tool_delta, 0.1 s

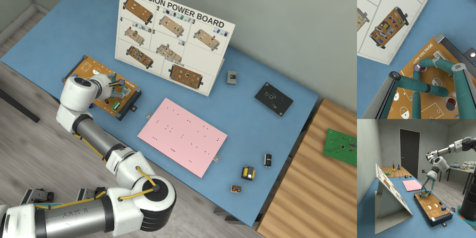R -198 920 485, 21 81 55, -27 59 -76, 42, tips 0 54 154, 13 7 201, -12 7 201. Base. Camera 983, 3 94 34, 100 -3 0

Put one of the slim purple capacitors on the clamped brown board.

R500501501500500500485t500500500i494499498m506500498 B500500500
